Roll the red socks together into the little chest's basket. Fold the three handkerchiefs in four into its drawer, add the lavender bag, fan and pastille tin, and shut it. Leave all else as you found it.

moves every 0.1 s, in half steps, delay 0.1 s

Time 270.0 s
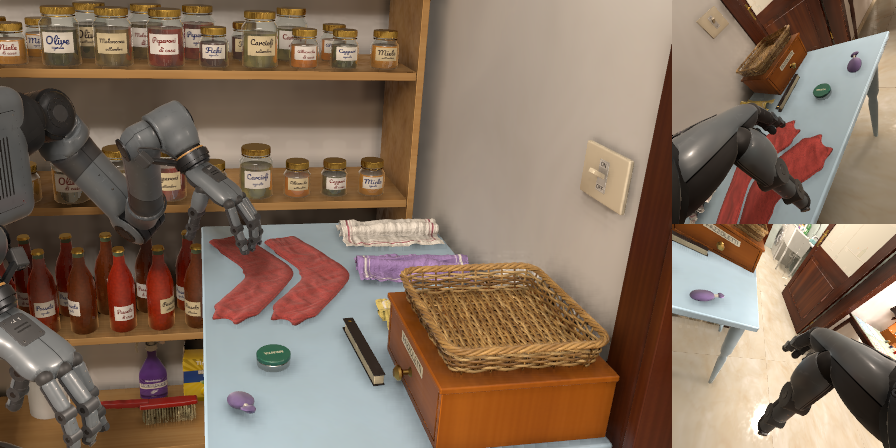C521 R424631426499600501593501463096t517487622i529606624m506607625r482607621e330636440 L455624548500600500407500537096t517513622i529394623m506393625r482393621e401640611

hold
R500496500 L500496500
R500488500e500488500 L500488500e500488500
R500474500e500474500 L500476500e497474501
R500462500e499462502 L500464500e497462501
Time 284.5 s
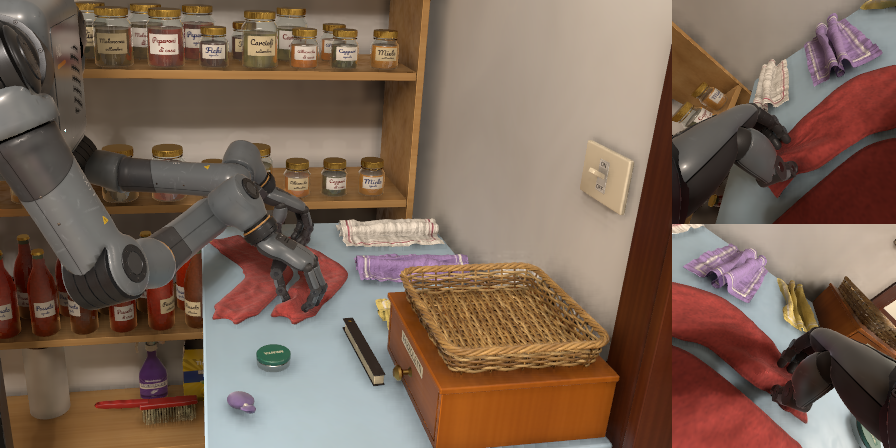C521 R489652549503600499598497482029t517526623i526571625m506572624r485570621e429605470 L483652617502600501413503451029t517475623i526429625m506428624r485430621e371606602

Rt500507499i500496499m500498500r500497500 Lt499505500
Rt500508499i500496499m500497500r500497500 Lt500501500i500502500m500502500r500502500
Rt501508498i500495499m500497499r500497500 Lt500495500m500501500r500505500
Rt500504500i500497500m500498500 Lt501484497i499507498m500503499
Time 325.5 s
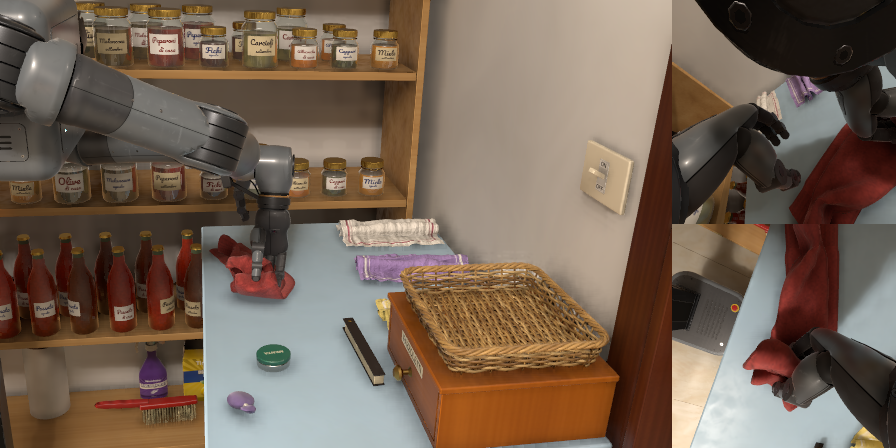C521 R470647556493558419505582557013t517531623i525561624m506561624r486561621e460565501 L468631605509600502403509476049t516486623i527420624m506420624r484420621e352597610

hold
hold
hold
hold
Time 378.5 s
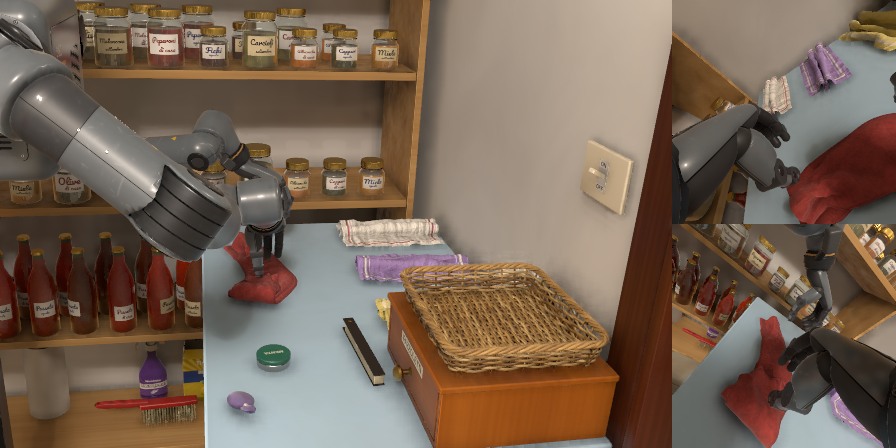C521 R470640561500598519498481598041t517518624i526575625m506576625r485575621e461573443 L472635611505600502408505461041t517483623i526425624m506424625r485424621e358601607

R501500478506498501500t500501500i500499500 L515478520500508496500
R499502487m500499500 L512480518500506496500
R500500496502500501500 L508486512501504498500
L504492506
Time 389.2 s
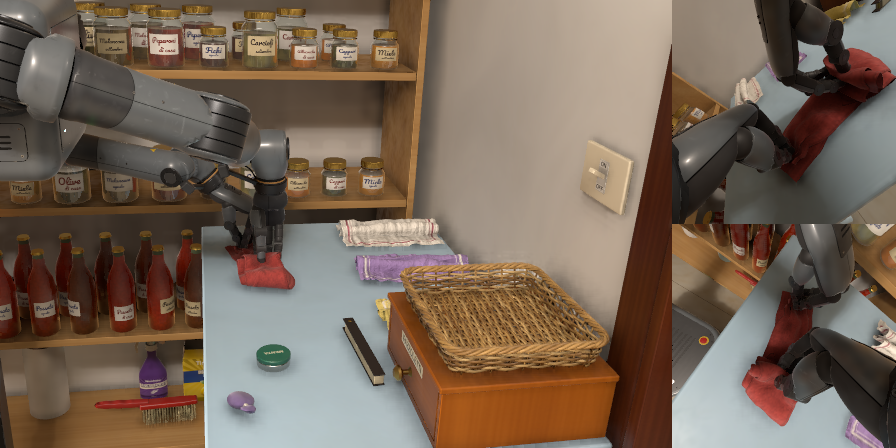C521 R469646577504583445494555583002t518541622i525560625m506559625r487554621e462561501 L457652612504600500400504491000t516456623i524450625m506453625r487453621e343592610

R501500478494500499500t503526487
R500498485496500500500
R500500491
hold
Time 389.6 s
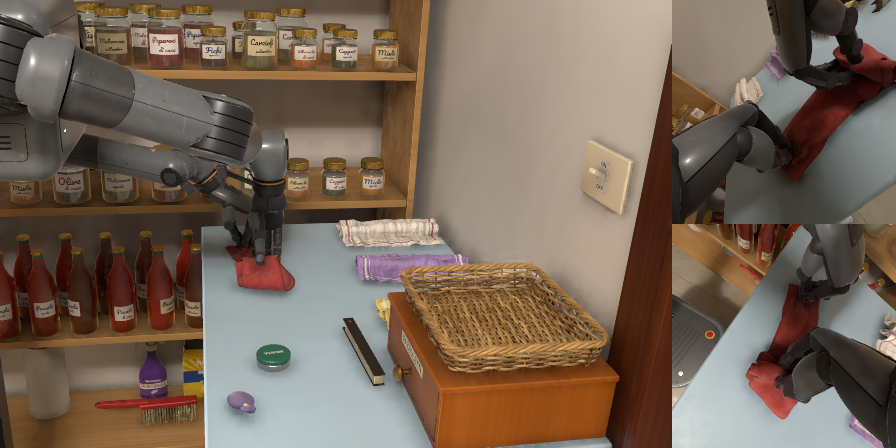C521 R469645573504581442494559581002t518541622i525560625m506559625r487554621e463561498 L457652612504600500400504491000t516456623i524450625m506453625r487453621e343591610

hold
hold
R500490500
R501480498
R502474496502500501500
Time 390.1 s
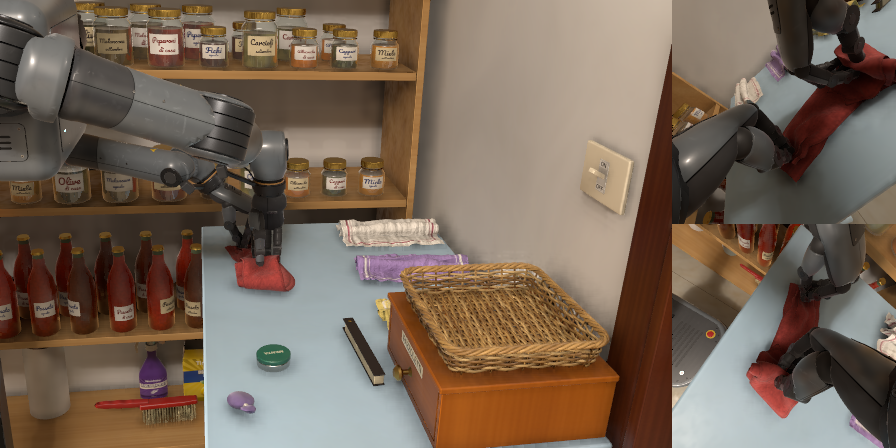C521 R469645573504581441494559581002t518541622i525560625m506559625r487554621e464561498 L457652612504600500400504491000t516456623i524450625m506453625r487453621e343592610

R502472496504500500500
R502470496504500500500
R499470497504500502500
R499472497504500502500
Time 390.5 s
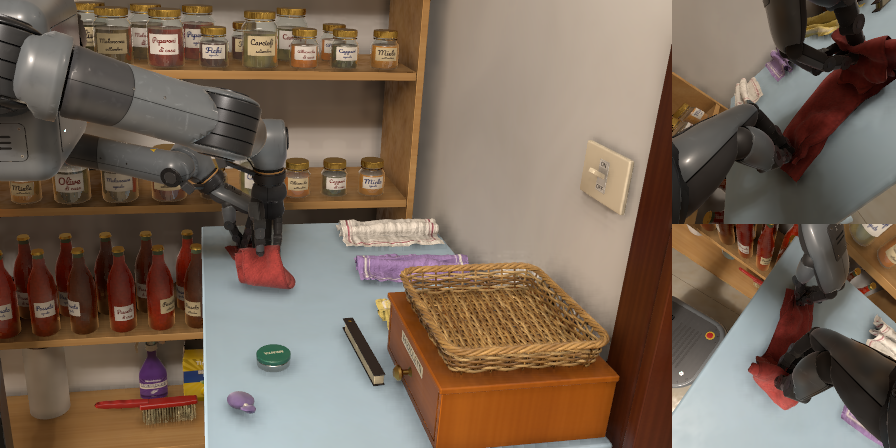C521 R469639572505582444494557582002t518541622i525560625m506559625r487554621e466558494 L457652612504600500400504491000t516456623i524450625m506453625r487453621e343591610

R499476497504500502500e511482485
R501482498
R503488499502500501500
R499500502
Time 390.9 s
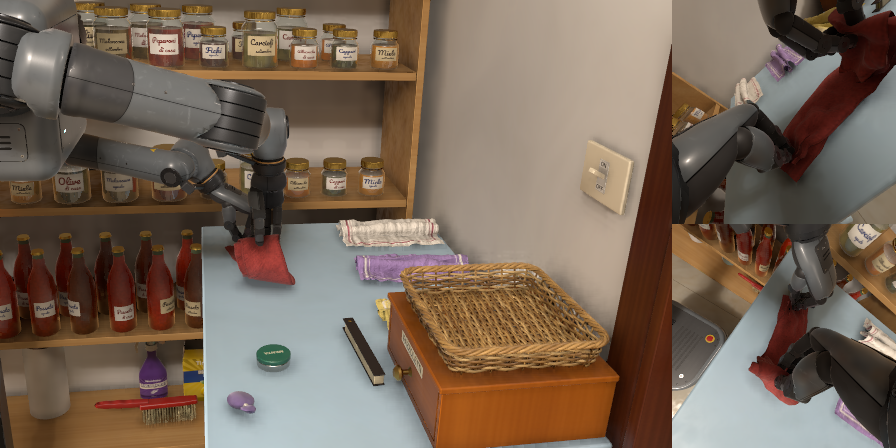C521 R469634572504584446494554584002t518541622i525560625m506559625r487554621e468555491 L457652612504600500400504491000t516456623i524450625m506453625r487453621e343592610

R500510504498500499500
R499520506
R500524509496500500500
R500524509
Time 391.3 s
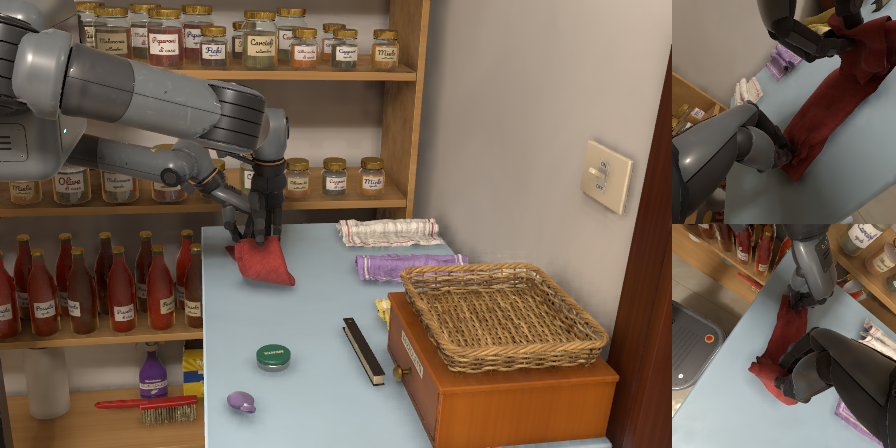C521 R469635572504584446494555584002t518541622i525560625m506559625r487554621e468556492 L457652612504600500400504491000t516456623i524450625m506453625r487453621e343592610

R500520511498500499500
R500514515
R501508518
R501506522
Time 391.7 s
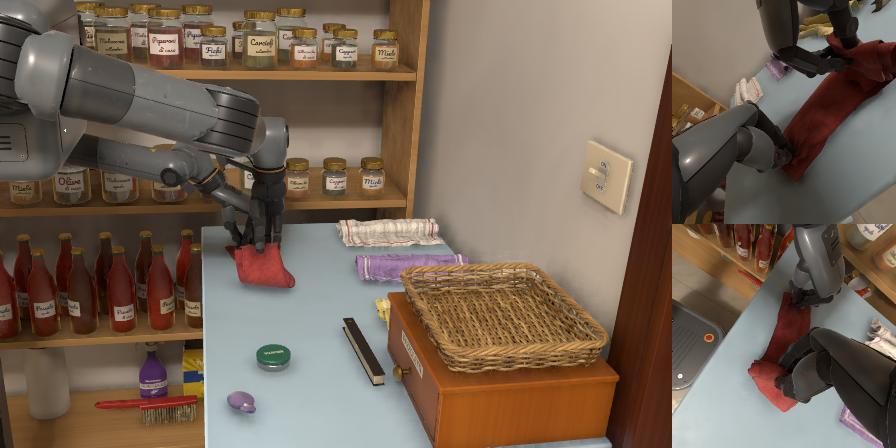C521 R469639575504583444494556582002t518541622i525560625m506559625r487554621e465558497 L457652612504600500400504491000t516456623i524450625m506453625r487453621e343592610

R500504524
R499504526
R501504527
R502504525
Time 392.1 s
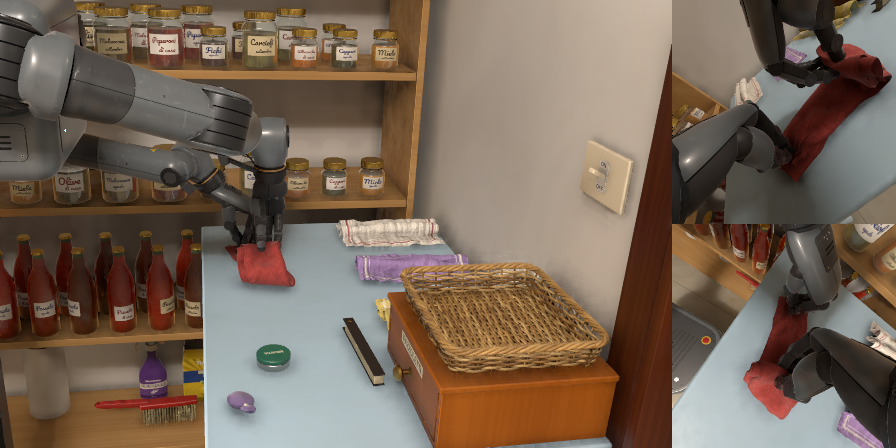C521 R469640580504583444494556582002t518541622i525560625m506559625r487554621e462559502 L457652612504600500400504491000t516456623i524450625m506453625r487453621e343592610

R501504522
R501506518
R500510515503498499500
R501512513504498500500
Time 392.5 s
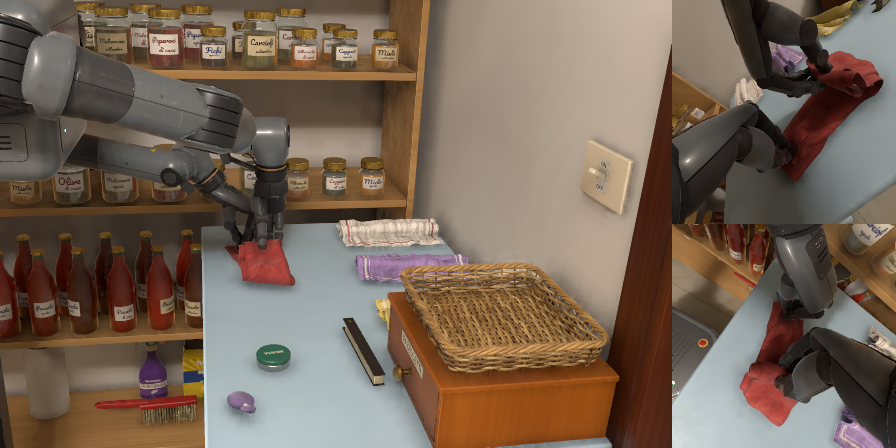C521 R469641584504583444494556582002t518541622i525560625m506559625r487554621e458560508 L457652612504600500400504491000t516456623i524450625m506453625r487453621e343592610

R501512512504500500500
R500512509
R499510506503500499500
R500506504
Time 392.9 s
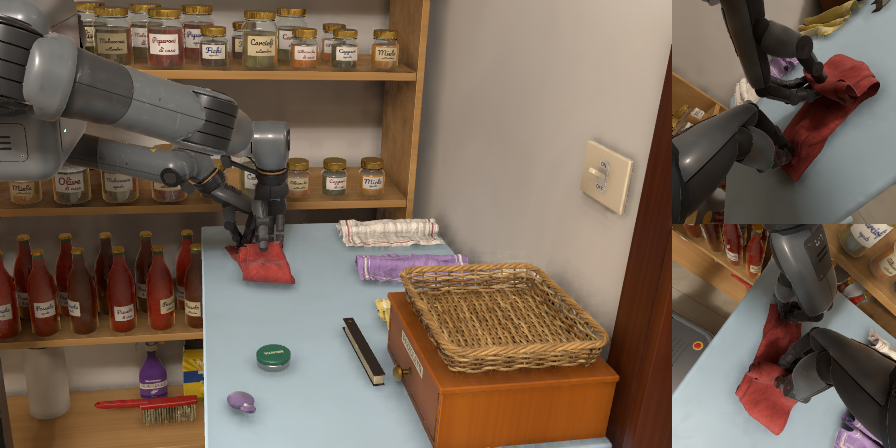C521 R469644587504584446494554584002t518541622i525560625m506559625r487554621e456561510 L457652612504600500400504491000t516456623i524450625m506453625r487453621e343592610

R502502501502500501500
R500500500
hold
hold
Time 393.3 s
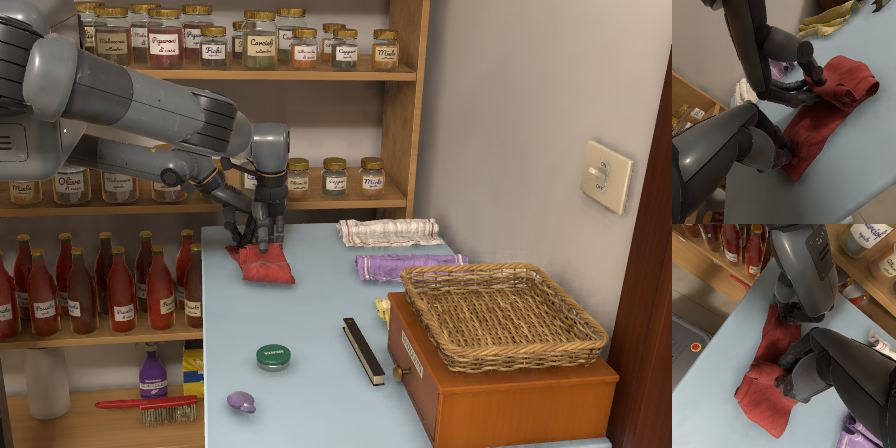C521 R469645587504585447494553585002t518541622i525560625m506559625r487554621e456562509 L457652612504600500400504491000t516456623i524450625m506453625r487453621e343592610

R500500496498500499500
R500502489497500501500
R502502486496500500500
R499502482496500500500
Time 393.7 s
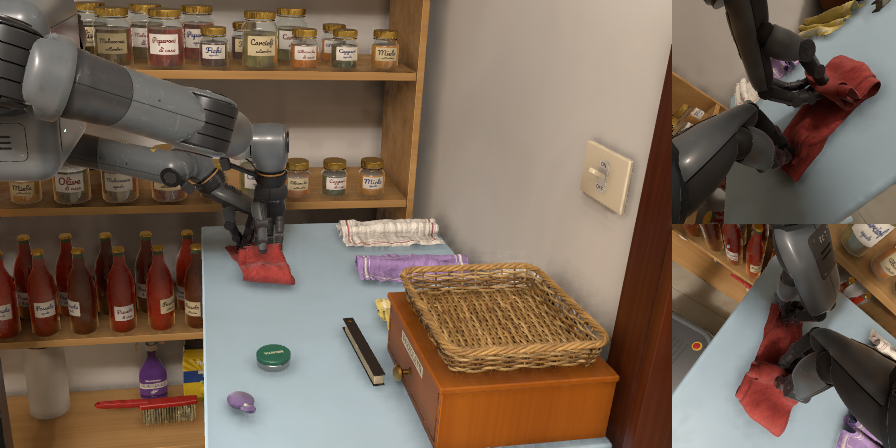C521 R469645586504584446494554584002t518541622i525560625m506559625r487554621e456562509 L457652612504600500400504491000t516456623i524450625m506453625r487453621e343592610

R501502478494500499500
R501502474494500499500
R501502474493500501500
R500502476493500501500e509494489
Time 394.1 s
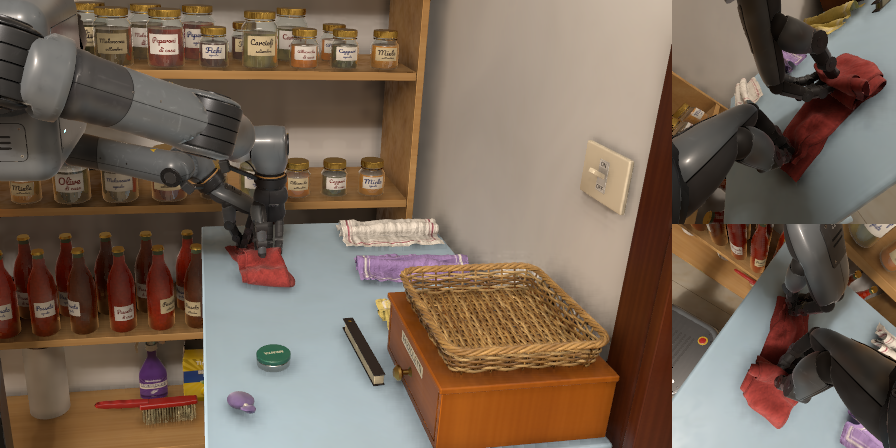C521 R469645582505582443494557582002t518541622i525560625m506559625r487554621e458562506 L457652612504600500400504491000t516456623i524450625m506453625r487453621e343592610

R501502478494500499500e510492493
R500502480494500499500
R501502483496500500500
R501502487
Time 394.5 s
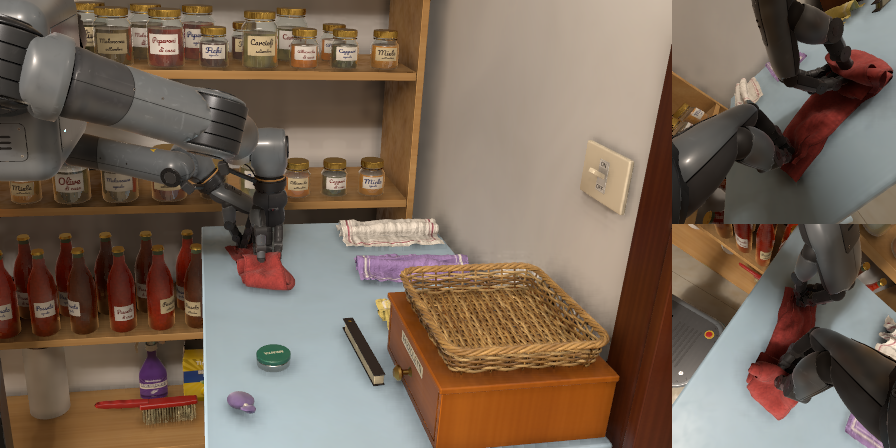C521 R469645577505579439494561579002t518540622i525559625m506559625r487554621e460561503 L457652612504600500400504491000t516456623i524450625m506453625r487453621e343592610

R501502494498500499500
hold
R500500500
hold
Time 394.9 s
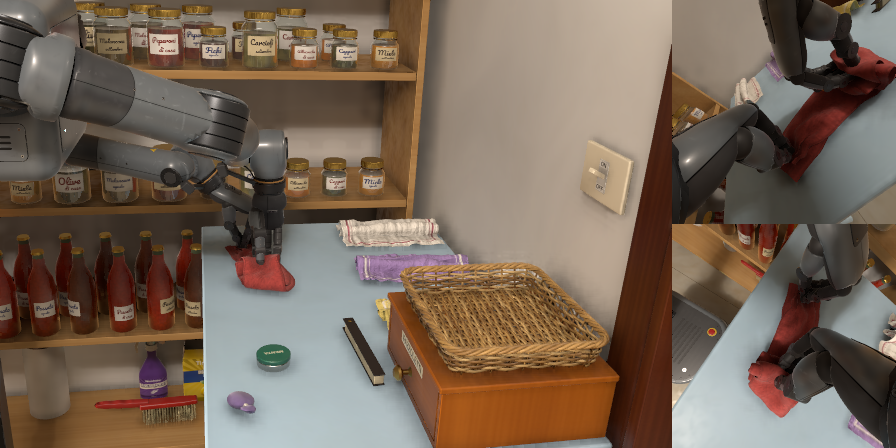C521 R469646575505579438495562578002t518540622i525559625m506559625r487554621e461561502 L457652612504600500400504491000t516456623i524450625m506453625r487453621e343592610

hold
hold
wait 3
R501500503506500501500t503524489i499482493
R500500504513500501500t501513495i499489496m500495497r500503500
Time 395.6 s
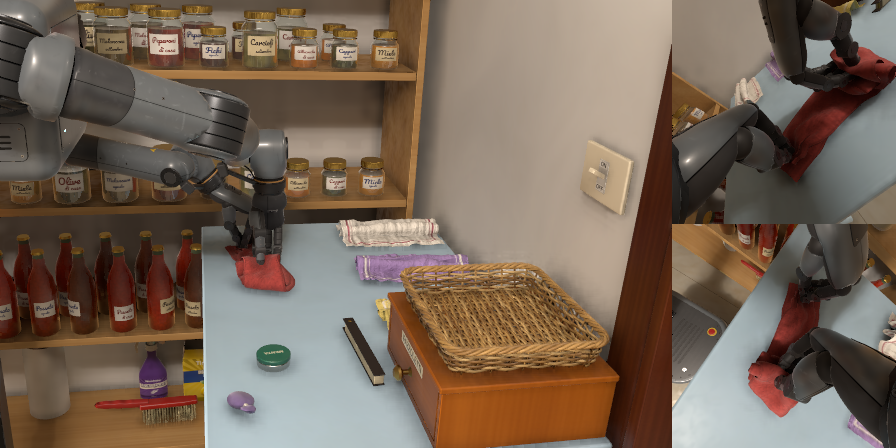C521 R469645575505579439495561579002t518540622i525559625m506559625r487554621e461561502 L457652612504600500400504491000t516456623i524450625m506453625r487453621e343592610

R498500504521500503500t500499500i500498499m500500499r499506500
R498500505525500502500t499493502i500501500m500502500r499507500
R498500505525500502500t499489502i500505500m500505500r499508500
R499500506525500502500i500504500m500503500r500504500
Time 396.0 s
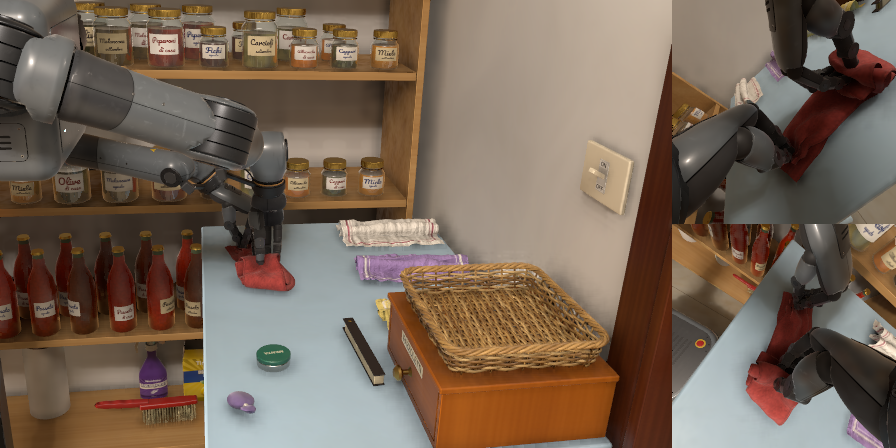C521 R469646576504588452494548587008t517536623i525560624m506560624r486560621e464562495 L457652612504600500400504491000t516456623i524450625m506453625r487453621e343592610

R499500506525500502500t500491500i501506500m500505500r499506500
R499502506525498502500t500498500i500501500m500501500r500502500
R500502504525498502500t500495499i500505500m500505500r499506500
R500502504523500502500t500499500i500502500m500502500r500502500
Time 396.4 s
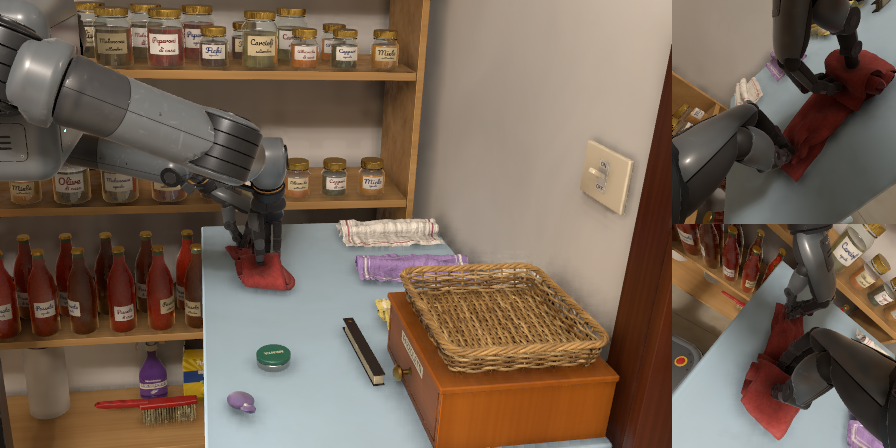C521 R468646578503595469493531595021t517527624i525565625m506565624r486565621e467564486 L457652612504600500400504491000t516456623i524450625m506453625r487453621e343591610

R499504506523500502500t500494500i501506500m500507500r499506500
R501504507523500502500t500498500i500502500m500503500r500502500
R501506507521500503500t500494500i501506500m500507500r499507500e498514475
R500506509521500503500t500498500i500502500m500501500r500502500
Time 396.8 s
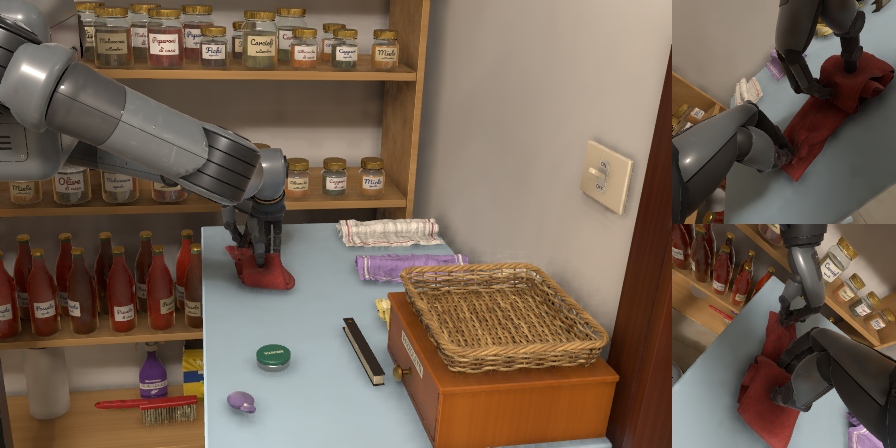C521 R468647580501599486493514599030t517523624i526570625m506570625r485570621e467568478 L457652612504600500400504491000t516456623i524450625m506453625r487453621e343591610

R500506511522500501500t500493500i501507500m500506500r499507500
R498508510520500500500t500498500i500502500m500501500r500501500
R499506506514500502500t500493500i501507500m500507500r499506500
R502506505510500502500r500505500
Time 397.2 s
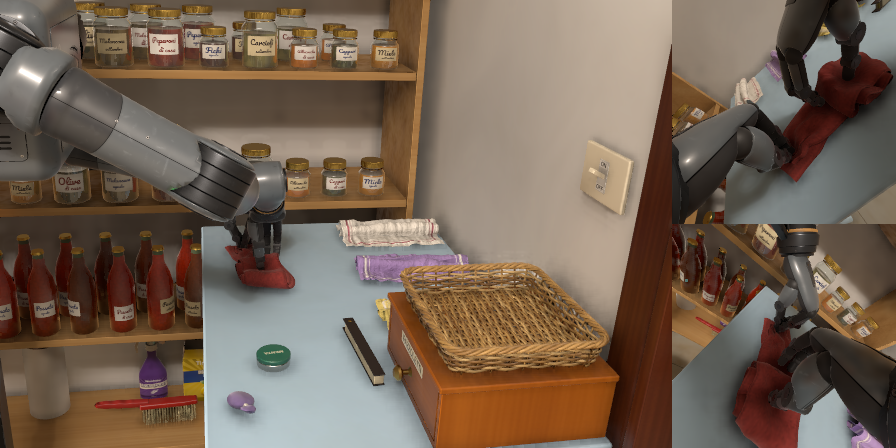C521 R468648583501600500493500600040t516519624i526575625m506575625r485576621e465572474 L457652612504600500400504491000t516456623i524450625m506453625r487453621e343591610

hold
hold
R500498500
R500496500
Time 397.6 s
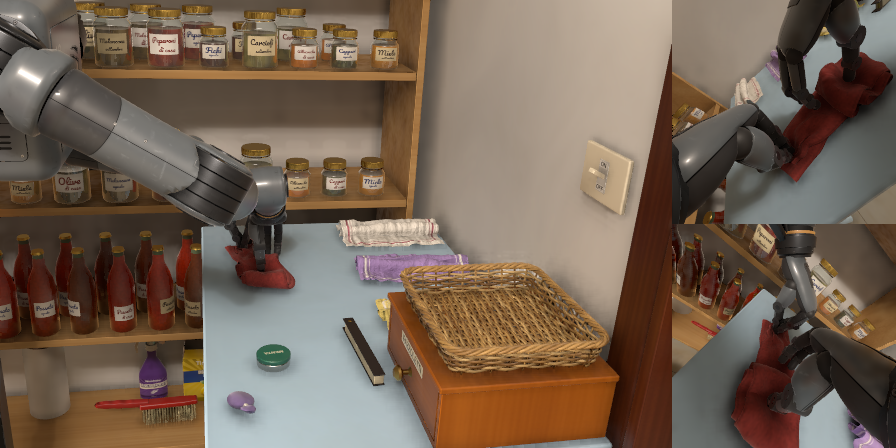C521 R468648584500600504493496600049t517514624i527580625m506580625r484580621e465573473 L457652612504600500400504491000t516456623i524450625m506453625r487453621e343591610

R500492500
R500490500
R500486500
R499486502
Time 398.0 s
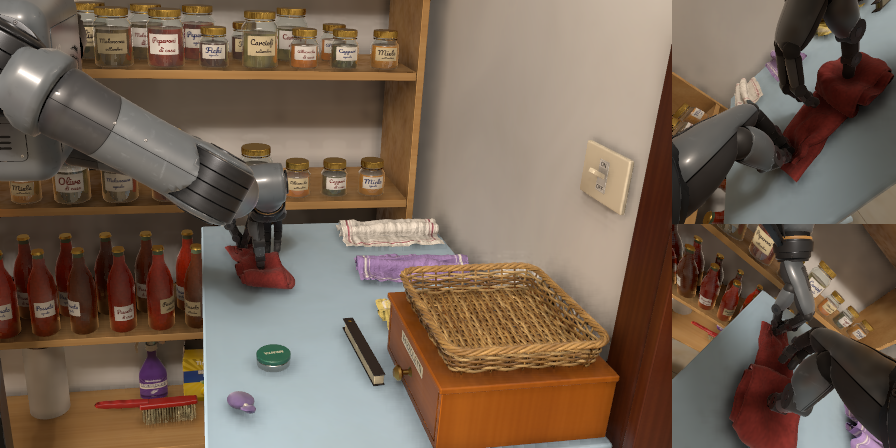C521 R468646583500600504493496600049t516514624i527580625m506580625r484580621e465573472 L457652612504600500400504491000t516456623i524450625m506453625r487453621e343591610

R499486502
R500486500
R502486501
R502488501
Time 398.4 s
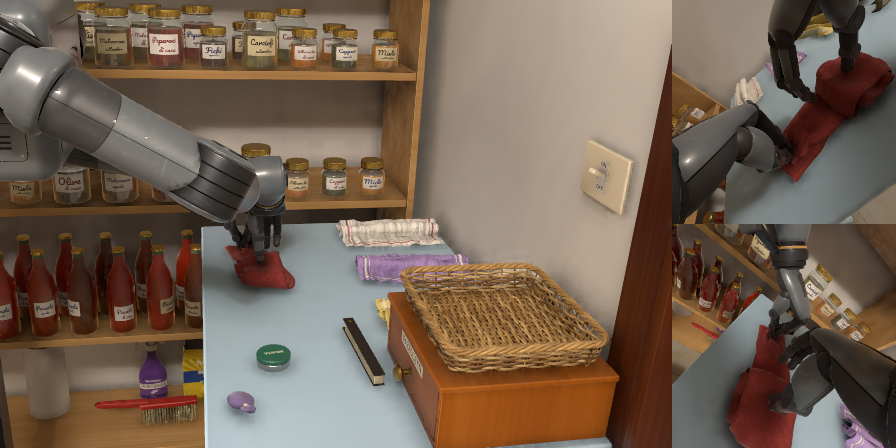C521 R468643583500600504493496600049t516514624i527580625m506580625r484580621e466572472 L457652612504600500400504491000t516456623i524450625m506453625r487453621e343591610

hold
hold
hold
R499504502496496498500t500501500i500499500m500499500r500499500
R497506503492494499500t500502500i500498500m500498500r500498500
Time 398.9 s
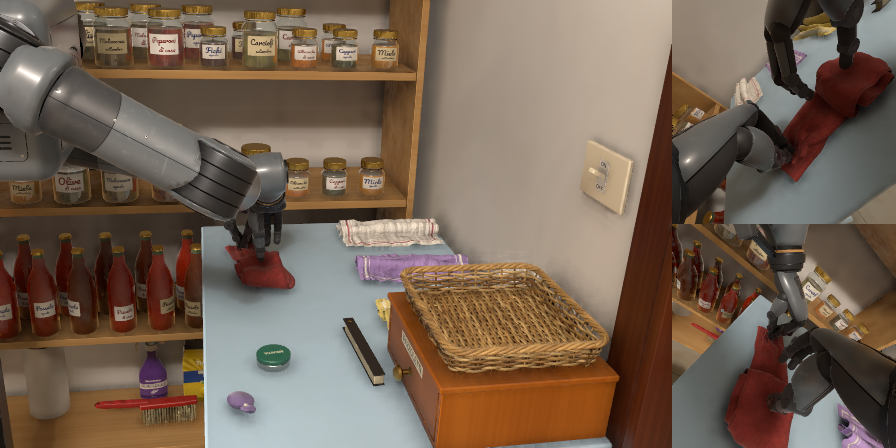C521 R468642584500600504493496600049t516514624i527580625m506580625r484580621e466571472 L457652612504600500400504491000t516456623i524450625m506453625r487453621e343591610

R496510505489492500500t501506500m500499500
R498512505487492499500t500502500i500498500m500498500r500498500
R498514505487492499500t500504500i500498500r500498500
R498514504489494500500t500499500i500499500
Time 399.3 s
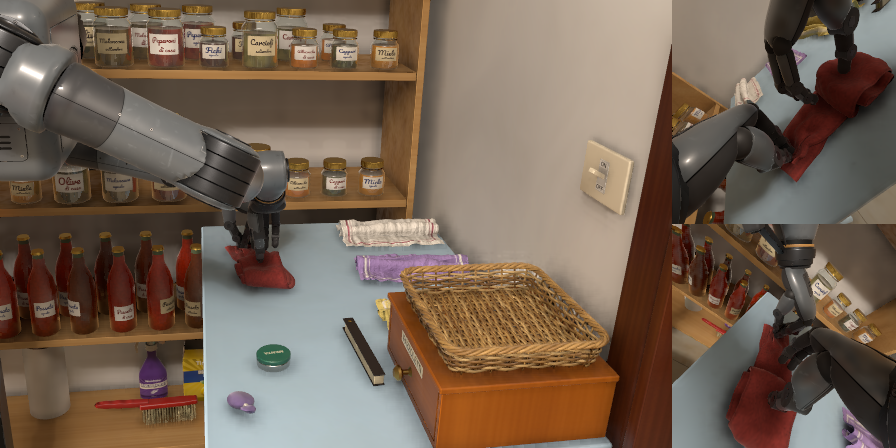C521 R467644584501600497487503599044t517518624i526578625m506578625r485578621e467569477 L457652612504600500400504491000t516456623i524450625m506453625r487453621e343591610

R498514504492496499500
R499516502495498498500
R500518500495500498500
R500518500496500500500
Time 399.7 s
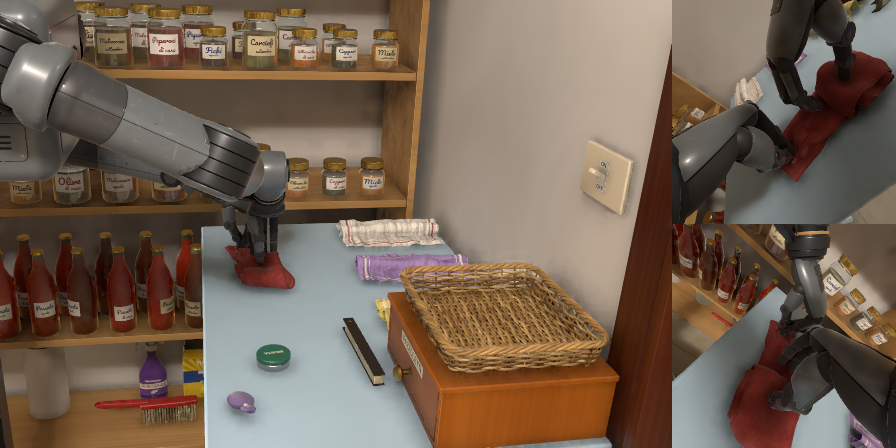C521 R467647584502600490484510598044t517517624i526577625m506577625r485577621e466568481 L457652612504600500400504491000t516456623i524450625m506453625r487453621e343591610

R499514502496500500500
R502510501496500500500t500503500i500497500m500497500r500497500
R502506501496500498500t500504500i500498500m500499500r500494500
R501502498496500498500t501512498i499493499m500497499
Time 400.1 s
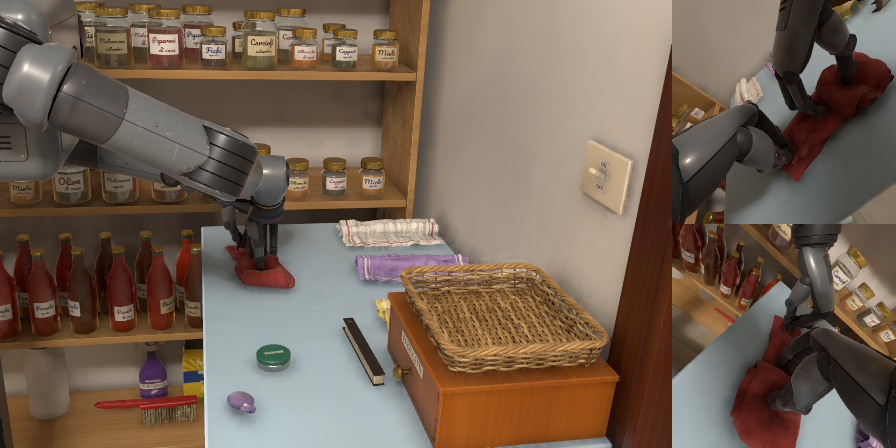C521 R467650584502599487484513598043t517517624i526577625m506577625r485577621e465569484 L457652612504600500400504491000t516456623i524450625m506453625r487453621e343591610

R500500496494500499500t500503500i500496500m500496500
R502500496494500499500t500505499m500498500r500497500
R502500496494500499500t501513497i499493499m500495499r500496500
R501500494494500499500t502526492i499486496m500492498e504488506
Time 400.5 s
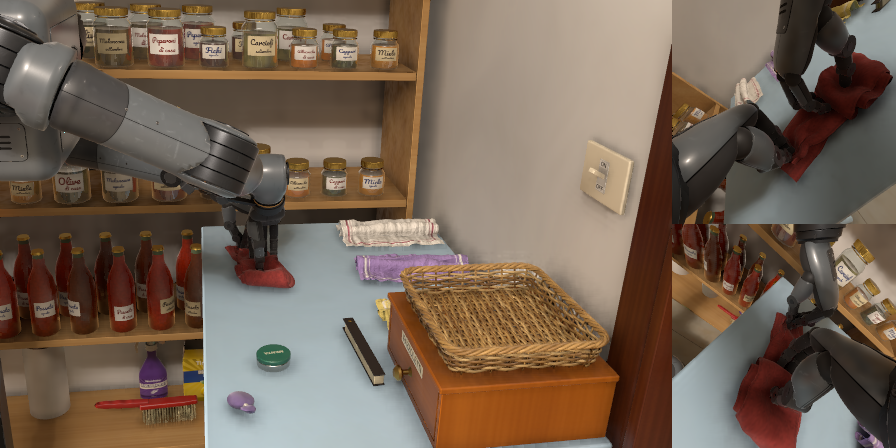C521 R467650583503598483484517597032t517524623i526571624m506573624r485571621e465568485 L457652612504600500400504491000t516456623i524450625m506453625r487453621e343591610

R501500492492500499500t503528490i499483495m500490497r500497500
R503500493492500499500t502520492i499487496m500491498r500496500
R502500495488500497500t502513495i499490498m500493499r500495500
R500500496484500497500i499489497m500494499r500495500
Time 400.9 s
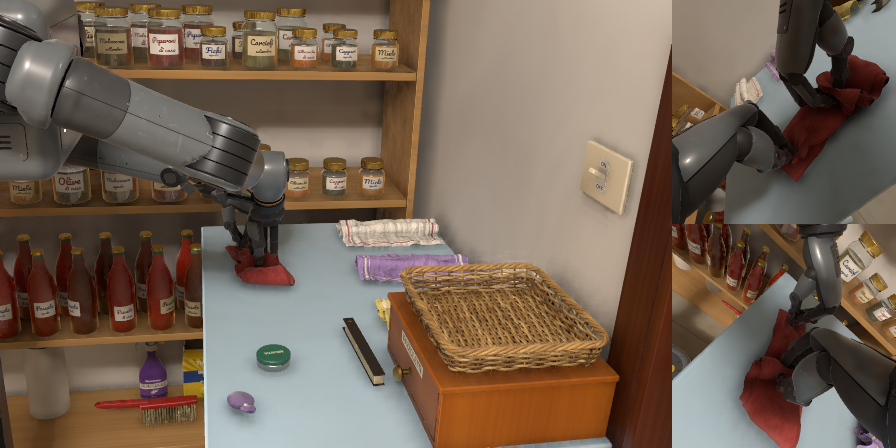C521 R467650582504597478484523596003t518543618i525561622m506565622r486567621e466566486 L457652612504600500400504491000t516456623i524450625m506453625r487453621e343591610

R500500496479502497500t502514495i499488497m500494499r500496500
R502500496476502496500t502516493i499487495m500493498r500496500
R502502496476500496500t502517493i499486496
R502502496477500497500t502518492i499485495m500492498r500496500
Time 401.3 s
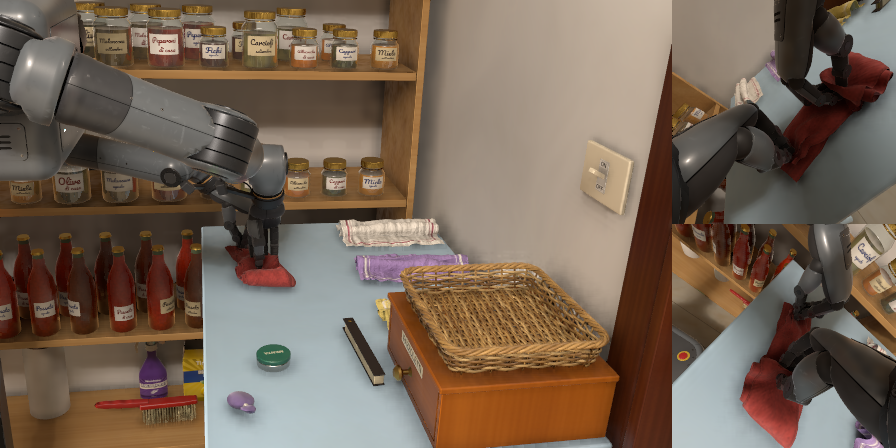C521 R468650580506593463486537592001t518543619i525560623m506562623r486561621e465564493 L457652612504600500400504491000t516456623i524450625m506453625r487453621e343591610

R501502498481500498500
R501500498487500499500t502519491i499484494m500492498
Rm500492497r500498500
R501500498498500499500t503520490i499484494m500492497
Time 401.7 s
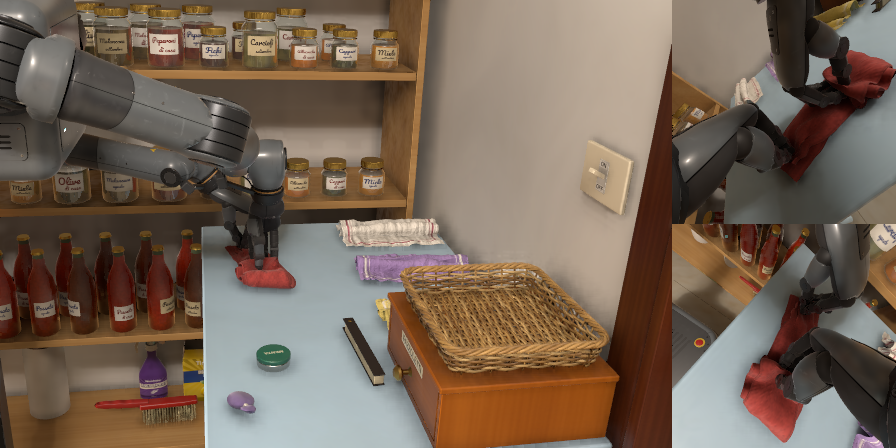C521 R468650579508587451486550586001t518543620i525560624m506561623r487557621e462562500 L457652612504600500400504491000t516456623i524450625m506453625r487453621e343591610

Ri499483494m500492497
Rr500499499
Rt503521490m500491497
Rr500498500
Rt503522490i499483493
hold
Rt503523489i499482493m500491496
